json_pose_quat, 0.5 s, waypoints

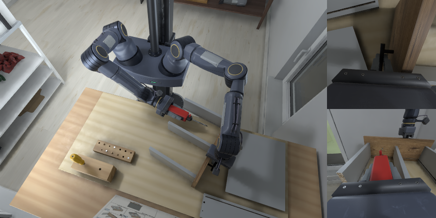R 370 286 108, 17 97 -17, 98 -15 12, 42. L 558 510 84, 4 1 -100, -26 -97 -2, 11. Base. Camera 854 364 988, -48 -17 -86, -31 95 -2
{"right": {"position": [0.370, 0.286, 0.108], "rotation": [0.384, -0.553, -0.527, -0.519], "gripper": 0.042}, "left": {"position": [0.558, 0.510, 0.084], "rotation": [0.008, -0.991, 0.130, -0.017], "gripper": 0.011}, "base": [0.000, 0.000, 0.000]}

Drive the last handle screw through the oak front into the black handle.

{"right": {"position": [0.449, 0.184, 0.180], "rotation": [0.285, -0.388, -0.744, -0.463], "gripper": 0.032}, "left": {"position": [0.557, 0.509, 0.086], "rotation": [0.007, -0.991, 0.131, -0.017], "gripper": 0.000}}
